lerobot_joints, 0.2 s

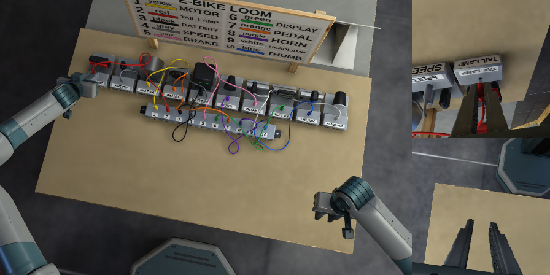R joints 95 70 -97 120 98 -94 50, 448 -396 1033, -17 0 -98, 0 100 0, 28. L joints 87 50 -119 76 64 -28 49, 806 459 886, 61 -1 -79, 0 100 0, 12. Torso joints 775. Base. Camera 340 -67 2308, 22 5 -98, 19 -98 -1
{"right_j1.pos": 95.4, "right_j2.pos": 70.1, "right_j3.pos": -96.8, "right_j4.pos": 120.0, "right_j5.pos": 98.2, "right_j6.pos": -94.1, "right_j7.pos": 49.9, "right_grip.pos": 22, "left_j1.pos": 87.5, "left_j2.pos": 50.2, "left_j3.pos": -119.3, "left_j4.pos": 75.8, "left_j5.pos": 64.5, "left_j6.pos": -27.5, "left_j7.pos": 48.6, "left_grip.pos": 9, "t1.pos": 774.7, "forward.pos": 0.0, "left.pos": 0.0, "turn_left.pos": 0.0}

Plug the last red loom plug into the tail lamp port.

{"right_j1.pos": 95.5, "right_j2.pos": 70.1, "right_j3.pos": -96.8, "right_j4.pos": 120.0, "right_j5.pos": 98.2, "right_j6.pos": -94.1, "right_j7.pos": 49.9, "right_grip.pos": 22, "left_j1.pos": 86.9, "left_j2.pos": 49.6, "left_j3.pos": -120.2, "left_j4.pos": 75.1, "left_j5.pos": 63.6, "left_j6.pos": -26.3, "left_j7.pos": 49.9, "left_grip.pos": 0, "t1.pos": 774.5, "forward.pos": 0.1, "left.pos": 0.0, "turn_left.pos": 0.0}
